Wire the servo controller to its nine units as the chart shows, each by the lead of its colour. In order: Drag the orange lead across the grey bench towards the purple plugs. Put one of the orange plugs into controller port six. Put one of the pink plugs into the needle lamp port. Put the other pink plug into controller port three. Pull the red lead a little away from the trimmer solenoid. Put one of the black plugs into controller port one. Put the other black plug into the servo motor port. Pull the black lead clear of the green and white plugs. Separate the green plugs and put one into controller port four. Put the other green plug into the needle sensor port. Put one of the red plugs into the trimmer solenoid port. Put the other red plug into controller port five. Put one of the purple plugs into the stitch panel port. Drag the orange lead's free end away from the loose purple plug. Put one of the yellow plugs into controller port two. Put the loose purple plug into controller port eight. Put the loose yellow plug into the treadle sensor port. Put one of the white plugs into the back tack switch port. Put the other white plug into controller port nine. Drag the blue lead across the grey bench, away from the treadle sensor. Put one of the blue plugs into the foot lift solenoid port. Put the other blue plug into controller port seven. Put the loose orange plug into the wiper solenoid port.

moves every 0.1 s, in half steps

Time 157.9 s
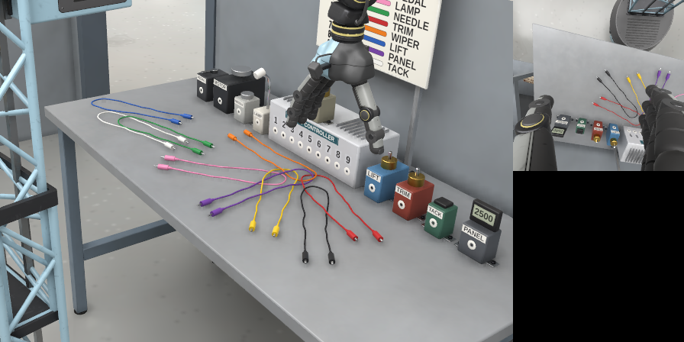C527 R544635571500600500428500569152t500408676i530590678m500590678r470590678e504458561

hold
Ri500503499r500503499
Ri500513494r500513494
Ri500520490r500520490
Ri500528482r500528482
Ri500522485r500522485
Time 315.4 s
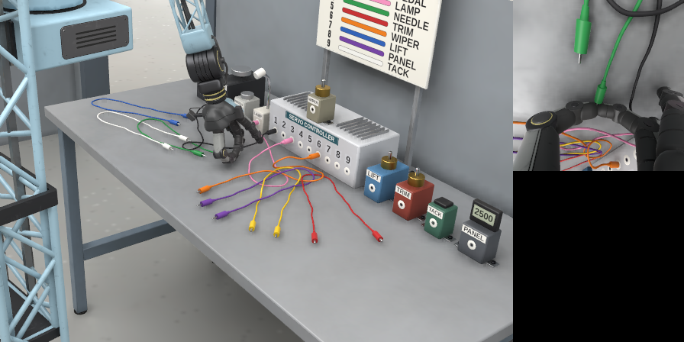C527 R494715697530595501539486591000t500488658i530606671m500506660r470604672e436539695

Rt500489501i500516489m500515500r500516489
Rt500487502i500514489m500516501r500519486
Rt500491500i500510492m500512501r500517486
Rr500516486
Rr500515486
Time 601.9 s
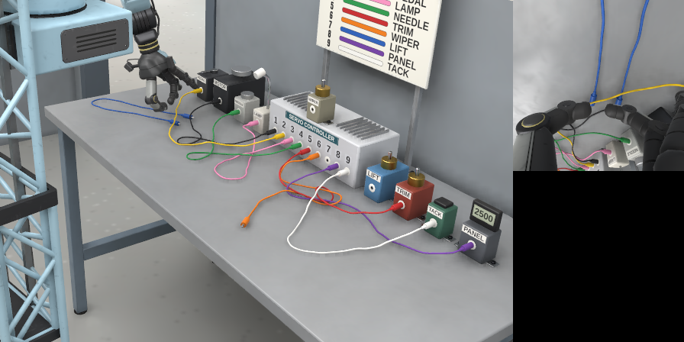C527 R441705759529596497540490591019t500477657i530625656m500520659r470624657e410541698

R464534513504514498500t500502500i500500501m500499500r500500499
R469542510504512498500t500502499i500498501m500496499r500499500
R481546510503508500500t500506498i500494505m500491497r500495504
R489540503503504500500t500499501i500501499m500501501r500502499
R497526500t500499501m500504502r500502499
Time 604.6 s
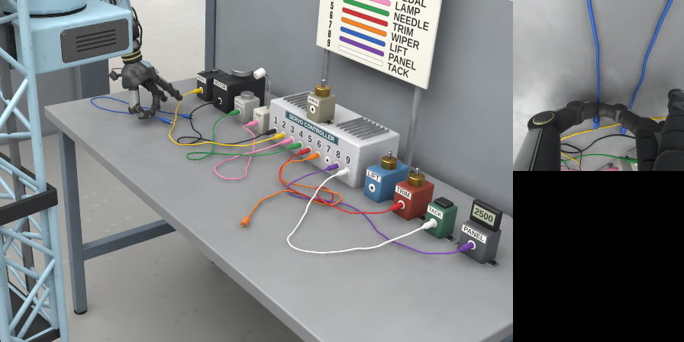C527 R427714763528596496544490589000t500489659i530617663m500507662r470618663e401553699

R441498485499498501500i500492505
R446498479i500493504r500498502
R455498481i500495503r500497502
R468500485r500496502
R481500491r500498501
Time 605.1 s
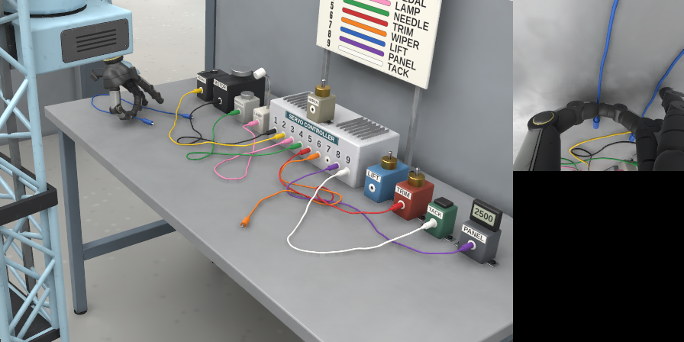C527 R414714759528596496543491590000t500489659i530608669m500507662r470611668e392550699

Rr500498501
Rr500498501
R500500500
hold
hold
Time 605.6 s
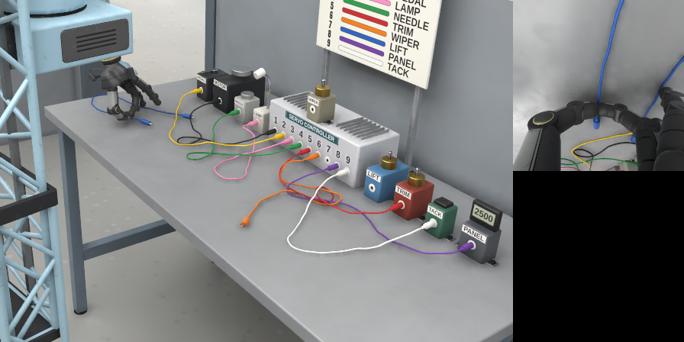C527 R413714759528596496543491590000t500489659i530608670m500507662r470607669e392550699

R495498482500502500500
R487496461500506500500
R477494442500512500500
R475494429500516500500
R480498420500516500500
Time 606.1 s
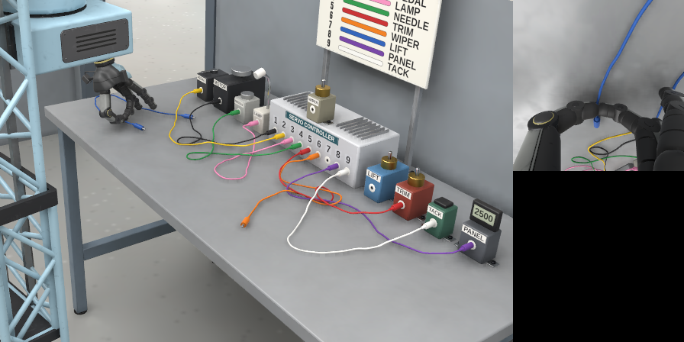C527 R409713748527596494550491586000t500489659i530608670m500507662r470607670e386544697

R486500417500516500500t500504497i500498501m500492495r500498501
R494504417499516499500t500505497i500495503m500491495r500495503
R497506422497514500500i500492504m500490494r500493504
R500506438499512501500t500506496i500492504r500492504
R501504457500508500500i500493504m500489493r500493504
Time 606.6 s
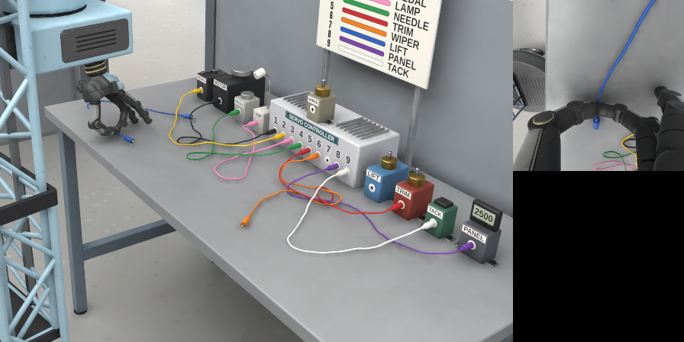C527 R407714728526596491561491579000t500489659i530601673m500507662r470601673e380539695

R500502476t500505497i500495503m500491495r500495503
Rt500504498i500498501m500492496r500499501
Rt500504497i500499500m500492495r500501499
Rt500505497i500499501m500491495
Ri500497501r500500499
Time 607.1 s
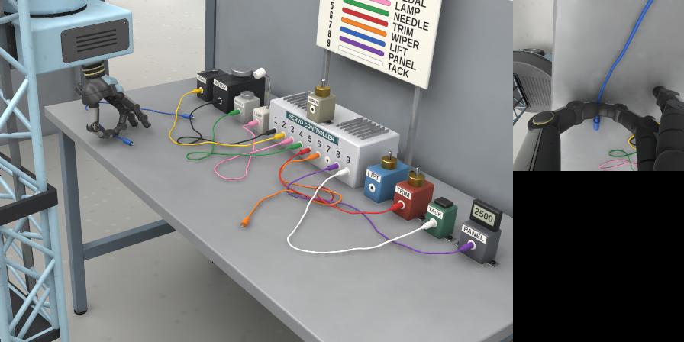C527 R407714725527596491562490578000t500489659i530600673m500507662r470598675e378538695

Rt500504497i500500501m500493495r500502499
Rt500498498i500506497m500500497r500512494
Rt500492499i500520487m500509498r500519489
Rt500490499i500519487m500511498r500521486
Rt500491500i500518486m500511500r500515488
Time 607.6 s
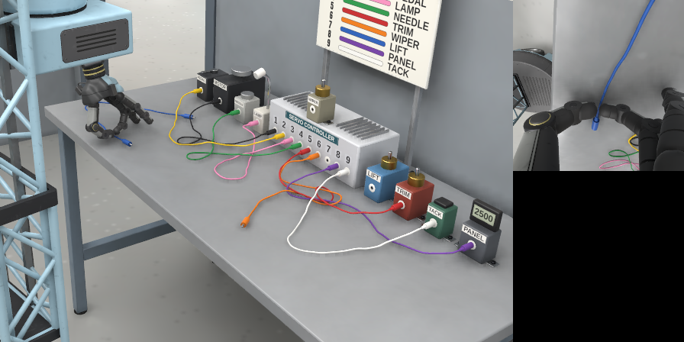C527 R407714725526596490562491578006t500484658i530615665m500513660r470614665e378538695

Ri500510492r500510492
hold
Rt500499500r500503498
hold
R500502500
R501492501
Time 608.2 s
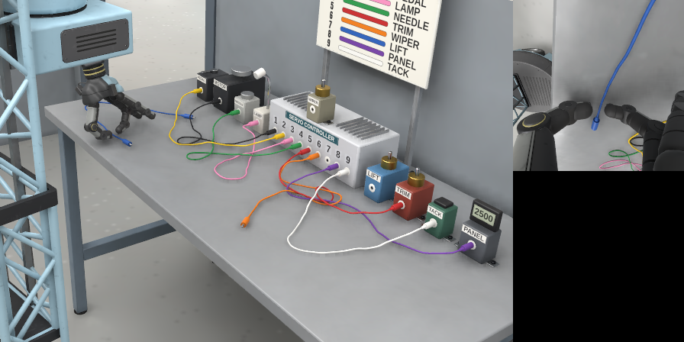C527 R407714725526596490562491578018t500478658i530625657m500519660r470625657e378538695

R503474503
R514458523500492500500
R531452555500480500500
R548456584500470500500
R556464599500464500500
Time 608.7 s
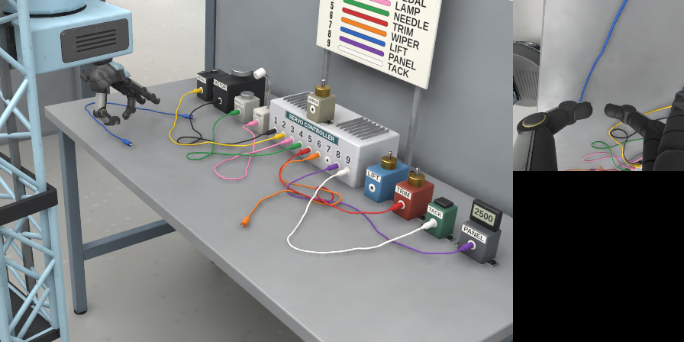C527 R413705735527596494552491585018t500478658i530625657m500519660r470625657e384532695

R559468604499462499500
R560472607500462500500
R562476607500462500500
R562478607500462500500
R558486598501464501500
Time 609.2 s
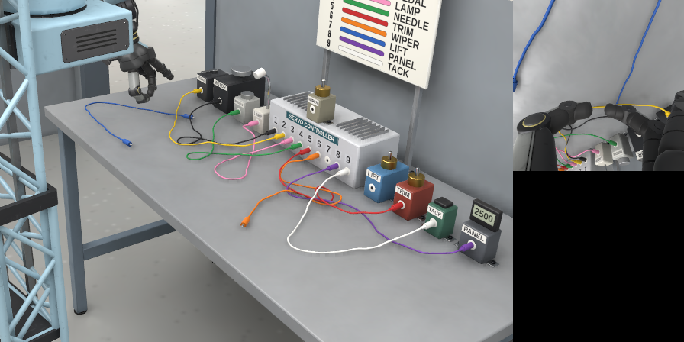C527 R429698763528596502519492598018t500478658i530625657m500519660r470625657e403535698

R550500585503470500500
R534514560503478500500
R514526529
R502524507
R499514499
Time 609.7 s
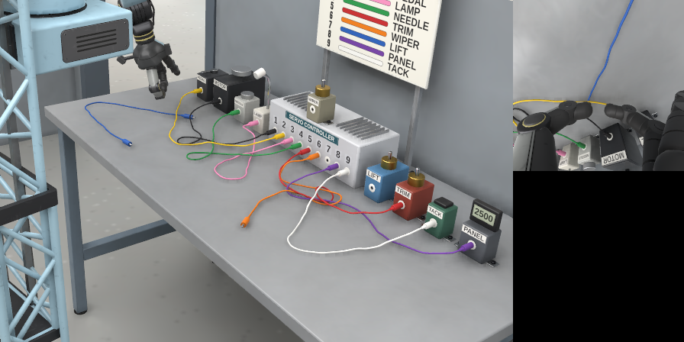C527 R436702776527596507503492600018t500478658i530625657m500520660r470625657e412545699

R500502500
hold
hold
R498516496t500501500m500499500
R495536493500502500500
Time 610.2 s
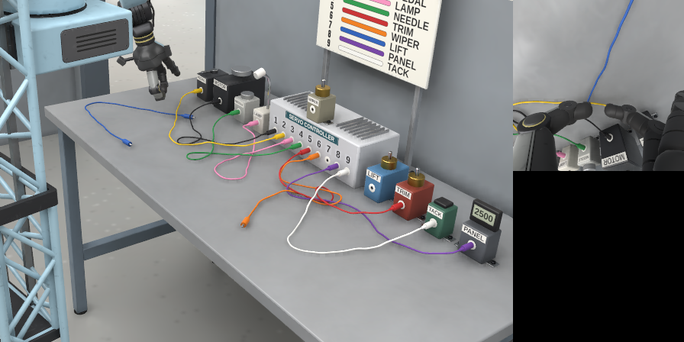C527 R436703776527596508503491600018t500479658i530625657m500519660r470625657e412546699

R495554493500504500500
R496560496
R498550496501502501500
R500534497
R500514500
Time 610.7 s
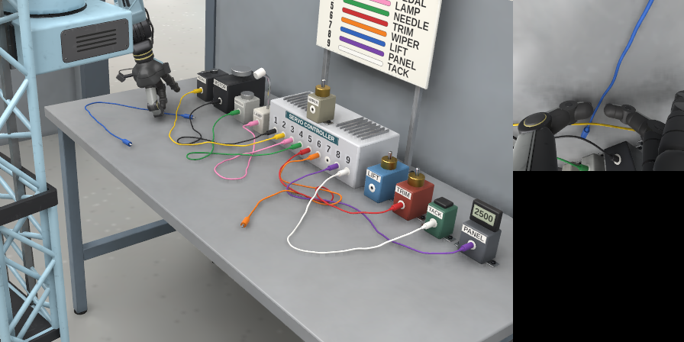C527 R435716775527596507506491599016t500479658i530625657m500519660r470625657e411558699

hold
hold
hold
R501502499t500502501m500497500
Rt500504501m500495500
hold
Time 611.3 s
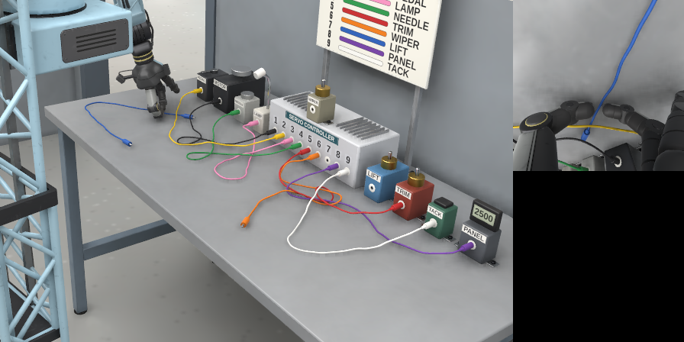C527 R435716775527596507506491599011t500482658i530625657m500516660r470625657e411558699

Rt500504500m500495500
R501500501t500503500m500495500
Rt500503500m500495500
R500498500t500503500m500495500
Rt500504500m500496500
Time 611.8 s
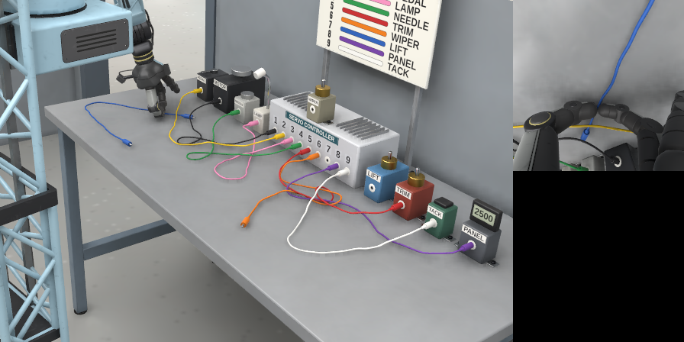C527 R435716775527596507506491599000t500486658i530625657m500509660r470625657e411558699

Rt500504500m500495500
Rt500504500m500495500
R499500501t500504500m500495500
R489494503500502500500t500505499m500495499
R476490508500506500500t500502499m500498499
R458490516500510500500t500503498i500499501m500495497
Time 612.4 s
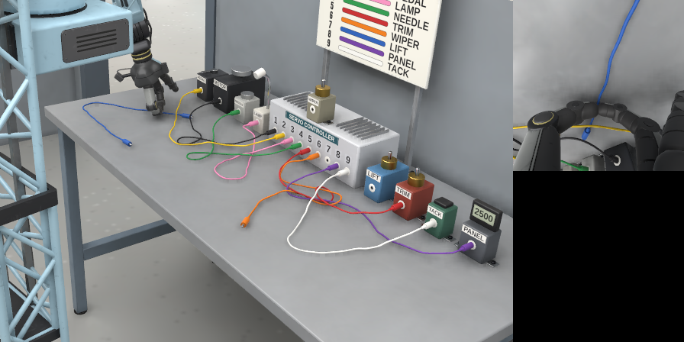C527 R433715776527596507508491599000t500489659i530625657m500507662r470625657e409558700

R443494521499514499500t500505497i500496503m500491495r500496503
R436496520500514500500t500506496i500491507m500489494r500493506
R436498515500512500500r500493506
R435498506500508500500i500492506r500492506
R435500498500504500500i500492506r500492506
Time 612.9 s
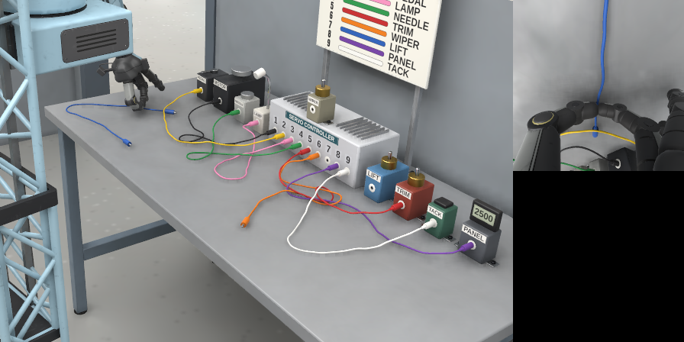C527 R417714780528596503518491598000t500489659i530616664m500506662r470617663e400563699

R436500491i500492505r500492506
R441498488i500492505r500492505
R456498490i500492505r500492505
R470500492i500492505r500493504
R487500494500502500500i500492505r500492504
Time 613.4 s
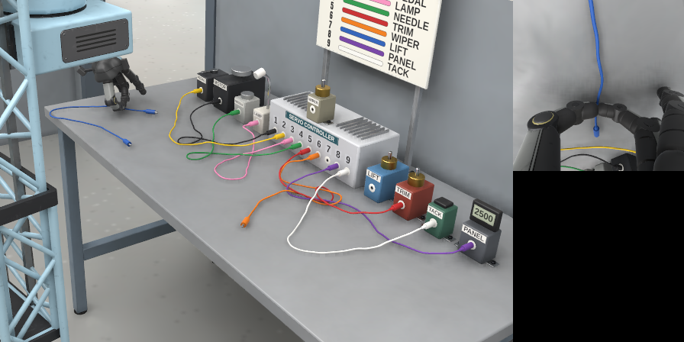C527 R404714778528596503519491598000t500489659i530604672m500506662r470605671e391562699

Ri500492504r500493504
Rr500494503
Rt500505496m500491494r500495502
Ri500496502m500492495r500497501
Rt500502497i500502499m500496496r500504498
Rt500495499i500511494m500506498r500516491
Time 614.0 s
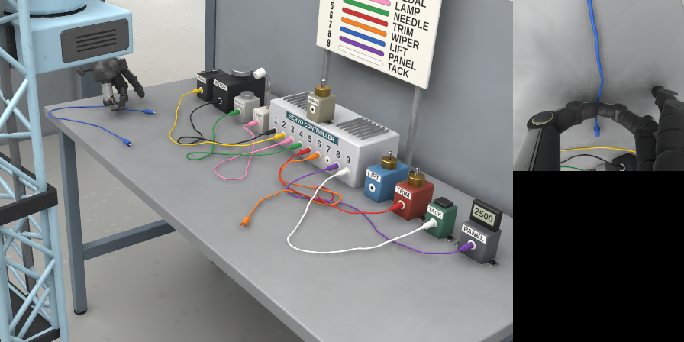C527 R403714778528596504520491598000t500488659i530599674m500506661r470597675e390561698

Rt500488500i500516490m500514499r500521486
Rt500487502i500523484m500516500r500523484
Rt500490500i500516489r500516488
R500500500t500495499i500511491m500506500
hold
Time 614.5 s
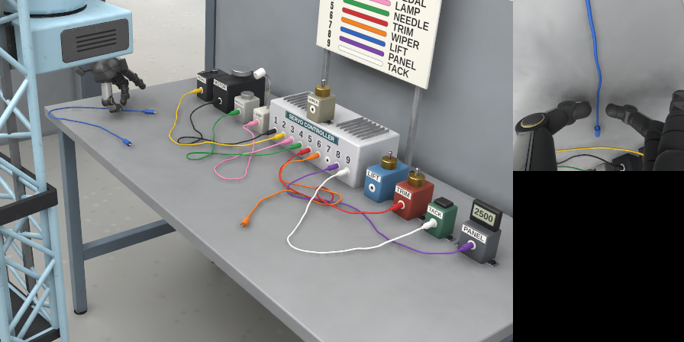C527 R403714778528596503520491598023t500476658i530623658m500522660r470624658e390561698

Ri500502498
Ri500503497
Ri500503497
Ri500505496
Ri500503497
R501490499
R503474500500498500500i500505496
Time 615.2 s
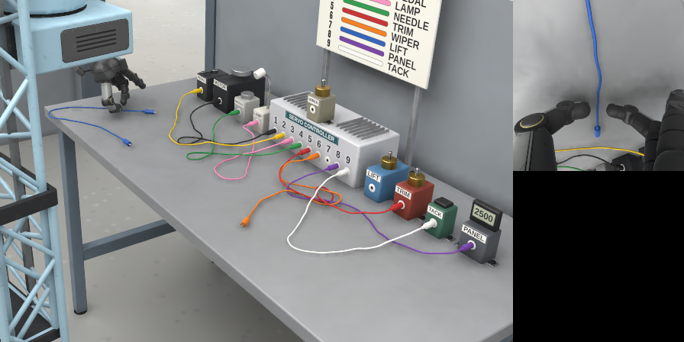C527 R403714778528596503520491598024t500475658i530620661m500523660r470624657e390561698

R518452498500488500500i500505496
R538438491500476500500
R559438486500466500500
R571446483500460500500
R567470485499460499500
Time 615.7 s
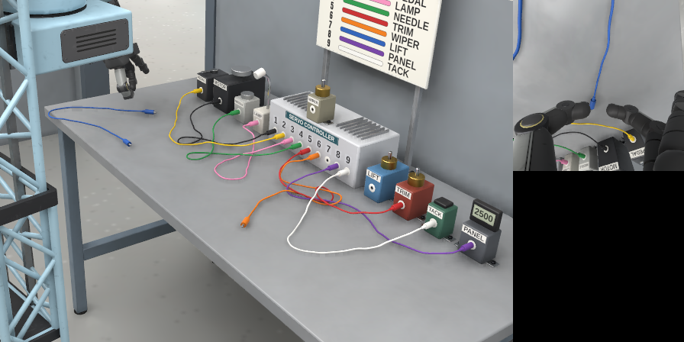C527 R414700775526596510496490599024t500475658i530625657m500523660r470624657e397541698

R556494486499466499500
R533514490499480501500
R514522496499492501500
R503518500
hold
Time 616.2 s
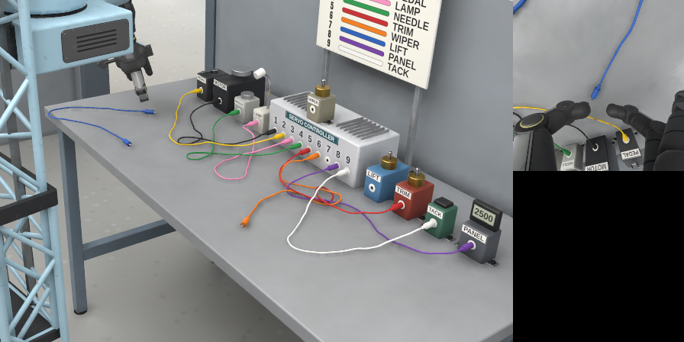C527 R422702774524596513479492597024t500475658i530625657m500523660r470624657e404540698

hold
hold
R500510500501504499500
R501524501501506499500
R501540501500508500500
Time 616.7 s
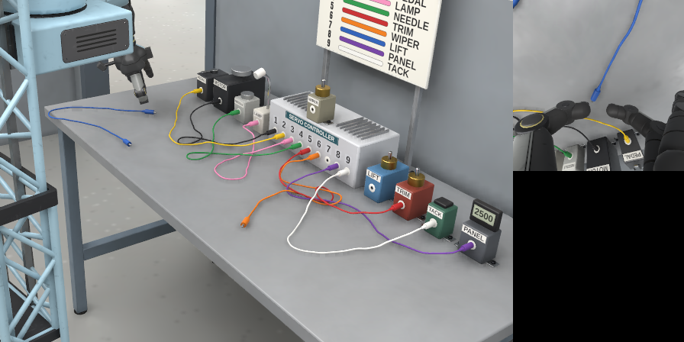C527 R422704774525596513482491598024t500475658i530625657m500523660r470624657e403543699

R506546503500508500500
R504548501
R500542500500502500500
R500532500
R503520500
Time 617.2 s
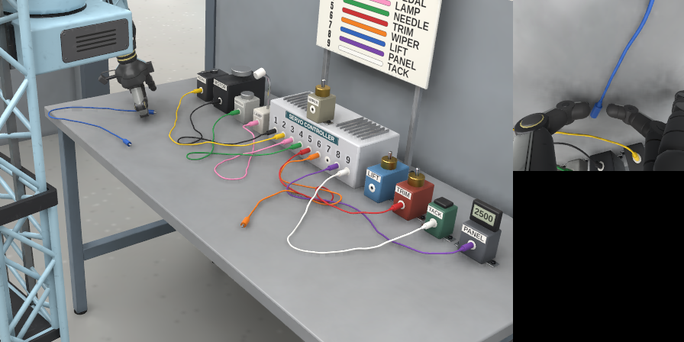C527 R422715774525596512486492599024t500475658i530625657m500523660r470624657e403554699

R501510499
hold
hold
R500502500t500502501m500496500
Rt500504501m500495500
R500504500m500495500
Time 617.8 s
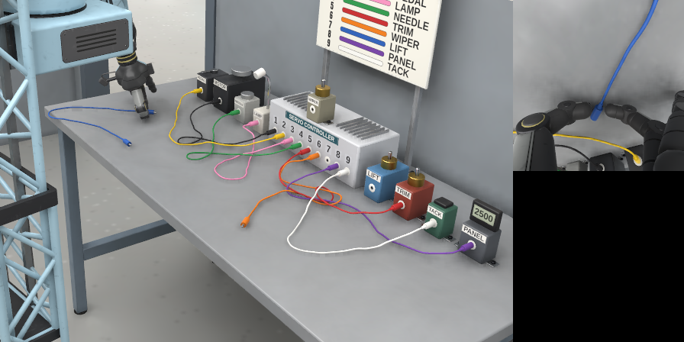C527 R422716774525596512486492599018t500478657i530625657m500519660r470624657e403555700

R500506500t500503501m500495500
R500506500t500502501m500495500
R501508501t500502501m500495500
Rt500502501m500495500
R500506500t500498501m500499499
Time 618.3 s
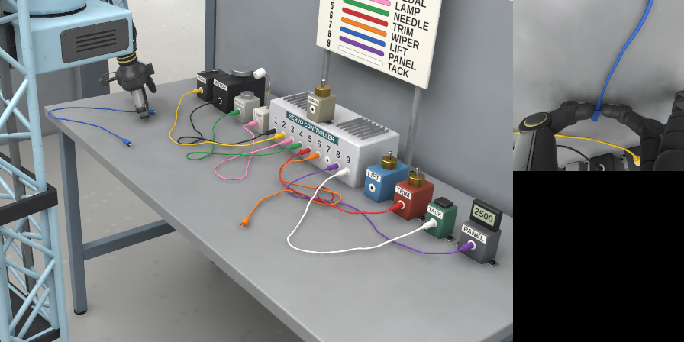C527 R423716774525596512486492599009t500481656i530625657m500514660r470624657e403556700

Rt500503499i500498502m500491495r500497503
Rt500509496i500494505m500483489r500493506
R500504500t500513493i500493506m500478485
Ri500492506m500480487r500492506
Rt500515493i500492506m500478487r500492506
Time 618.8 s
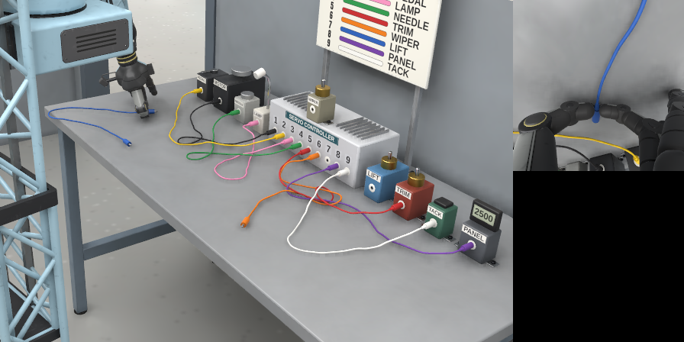C527 R423717774525596512486492599006t500481656i530617663m500511658r470616664e403556700

Ri500492506r500492506
Ri500492506r500492505
R500500500i500492505r500492505
R501496499i500492505r500492505
Ri500492505r500492505
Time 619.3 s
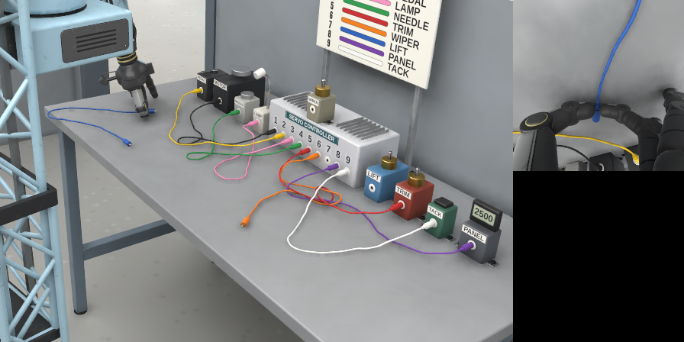C527 R422716775525596513486491599006t500482657i530612667m500511660r470605672e403555700

R500498497t500514491i500492505m500477485r500492504
Ri500492505r500495502
hold
R501506499i500492505r500496501
R501510499
R501510499499500499500
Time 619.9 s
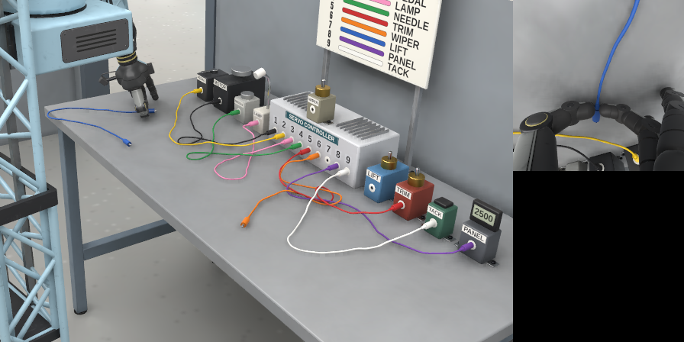C527 R422716775525596513486490598006t500482657i530609669m500511660r470595676e403555699

R500510497
hold
hold
Ri500513490r500511495
Ri500514490r500515492
Ri500514490r500515492
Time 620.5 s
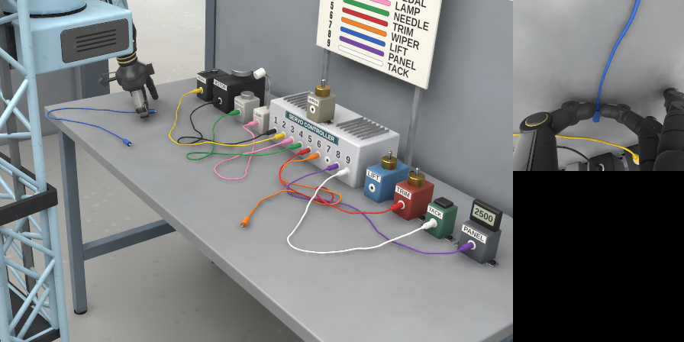C527 R422716775525596514486490598006t500483657i530617663m500511660r470602672e402555699

Rt500511493i500512489m500477485r500514491
Ri500506494r500514490
Ri500503497r500513491
Ri500503497r500509493
Rr500507494
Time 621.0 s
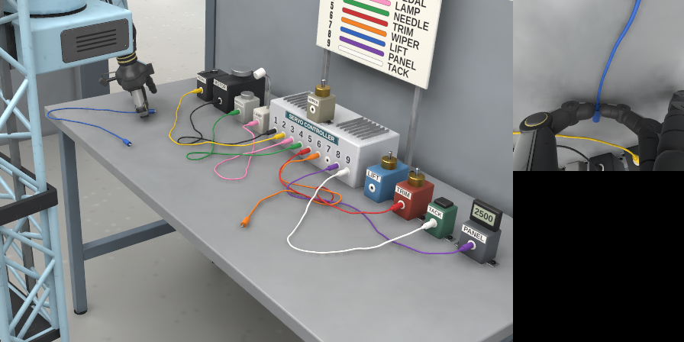C527 R422716775526596512486491599006t500482657i530624658m500511660r470622659e403555700

hold
hold
R500490497
R501466496
R505428494
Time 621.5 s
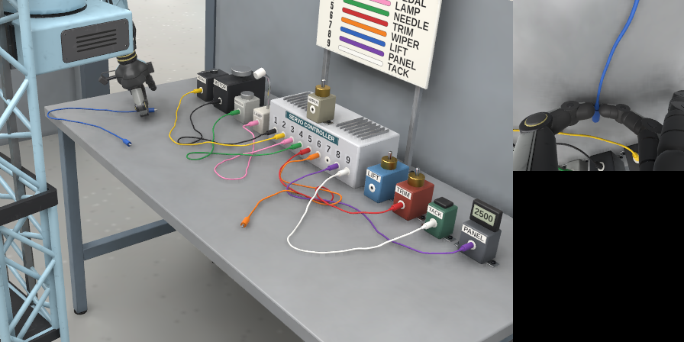C527 R422714774526596512486491599006t500482657i530624658m500511660r470626655e403552699

R508404483
R520402456501496501500
R536418427501494501500
R549438404501492501500
R552454394501492501500
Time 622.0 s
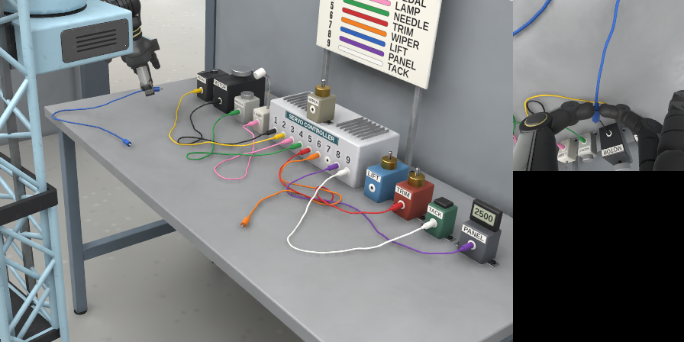C527 R429692760524596516482489598006t500482657i530624658m500511660r470626655e402524695

R555466388501492501500
R556472389501492501500
R562478389500492500500
R565482392500490500500
R567486393501490501500
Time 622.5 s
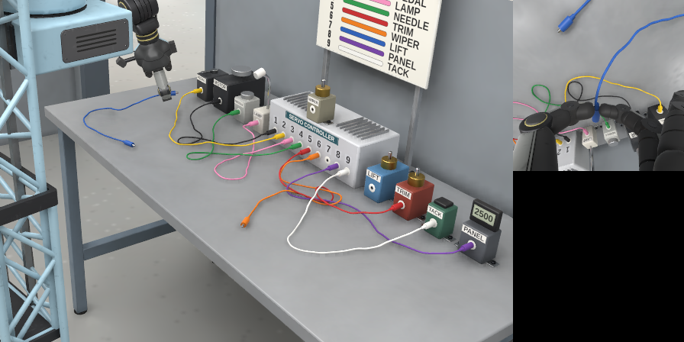C527 R444685731522596520474486595006t500482657i530624658m500511660r470626655e400510690

R571488394501492501500
R575490395501492501500e513498501
R578492398501490501500e520510505
R580494399501490501500
R580496399501492501500
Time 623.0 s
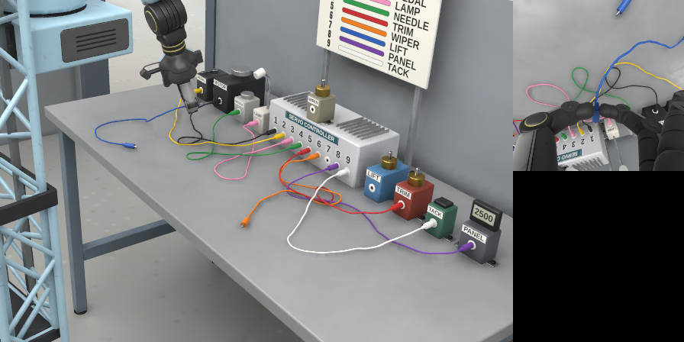C527 R463682705518595524466483592006t500482657i530624658m500511660r470626655e404510690

R582498399501492501500
R584500401501490501500e571528508
R587502403503490503500e580532507
R587502406503490503500
R590502406503492503500
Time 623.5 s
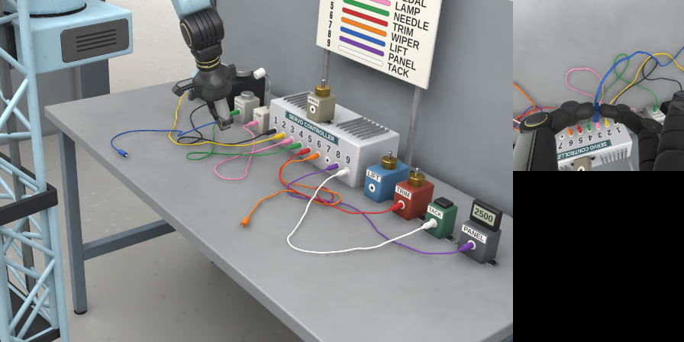C527 R485682679514595528458480588006t500482657i530624658m500511660r470626655e423518692

R590502406501492501500e603532490
R591502407501490501500e605536485
R592502410501490501500e609536477
R594502413502490504500e614534468
R599504417502490504500e611534463
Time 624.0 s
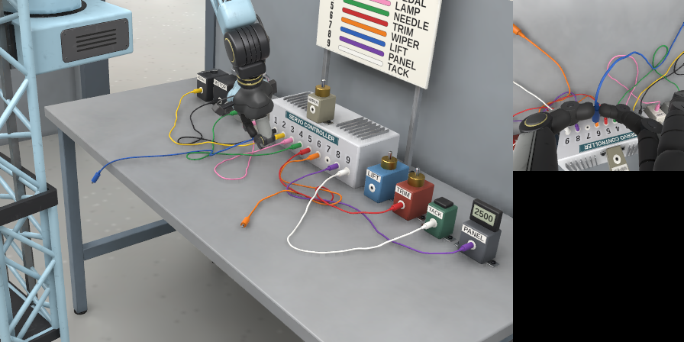C527 R508682656509595531451477584006t500482657i530624658m500511660r470626655e452526687

R602504422503492503500e610534456
R604506427501492501500e608534449
R607512432501492501500e601538448
R609520436501490501500e593546447
R605538446503492503500e588558447
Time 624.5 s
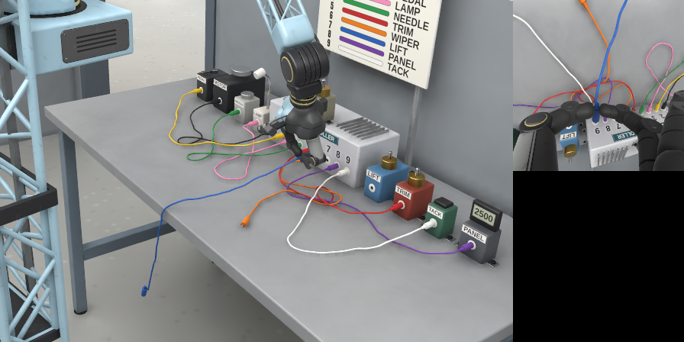C527 R536685637504594534444474579006t500482657i530624658m500511660r470626655e479537674

R600554458501492501500e579570448
R590574481501494501500e564580456
R581584506e550586462
R572570530501498499500e530572476
R563550541
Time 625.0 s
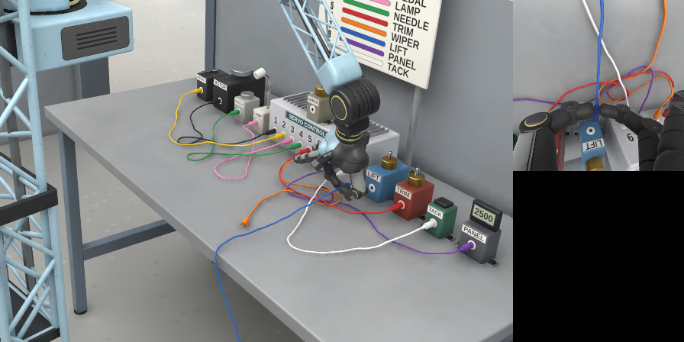C527 R559703634500594535441472576006t500482657i530624658m500511660r470626655e495556662

R547530537
R533514527
R515508513
R504502504
hold
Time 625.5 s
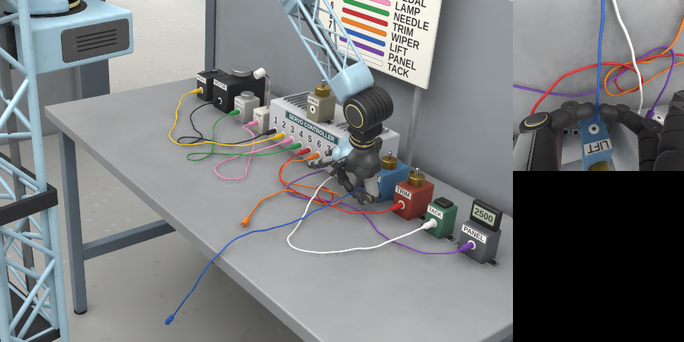C527 R566708639501594535441472576006t500482657i530624658m500511660r470626655e497562661

hold
hold
hold
R500500503
hold
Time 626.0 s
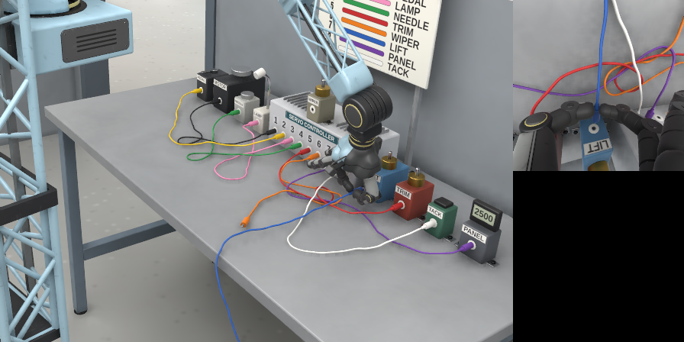C527 R566708640501594535441472576006t500482657i530624657m500511660r470626655e497561661

R499500501
hold
hold
hold
R513502506496498499500
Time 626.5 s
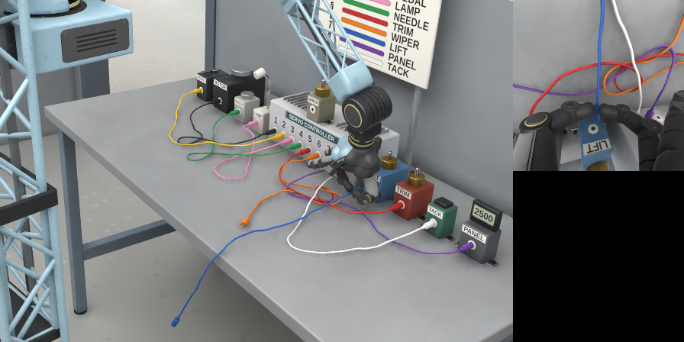C527 R566708640501594535441472576006t500482657i530624657m500511660r470626655e497561661

R525502511493496499500
R525502514493496499500
R516502509
R509500505
R506500503
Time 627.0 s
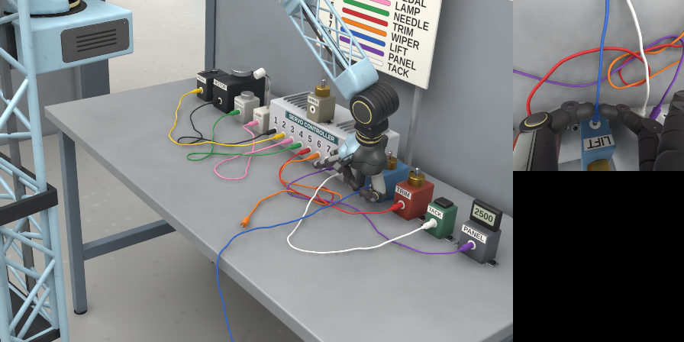C527 R571708642501595531439476576006t500482657i530624657m500511660r470626655e496563662

R503500503
hold
hold
hold
R501502501
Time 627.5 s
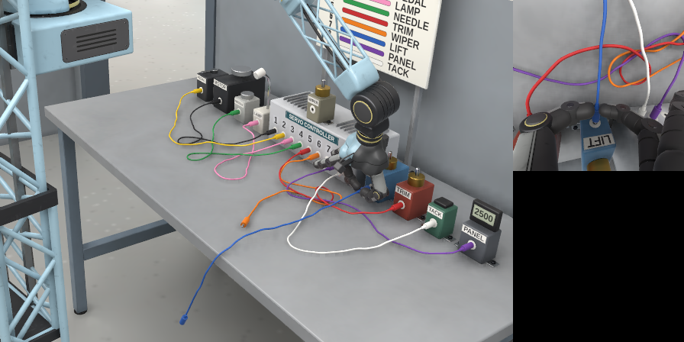C527 R571708643501595531439476576006t500482657i530624657m500511660r470626655e496563662

R504504504
R504506504
R504504504
R504500504
R506498505
